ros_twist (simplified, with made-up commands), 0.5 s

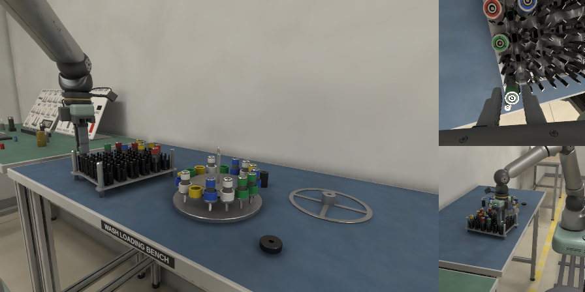R 380 365 94, 0 0 -100, -22 -97 0, 27. Camera 63 -293 243, 82 53 -21, 55 -84 3

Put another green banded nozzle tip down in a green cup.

twist: {linear: {x: 0.000, y: 0.000, z: -0.006}, angular: {x: 0.00, y: 0.00, z: 0.00}}
gripper: {position: 0.000}
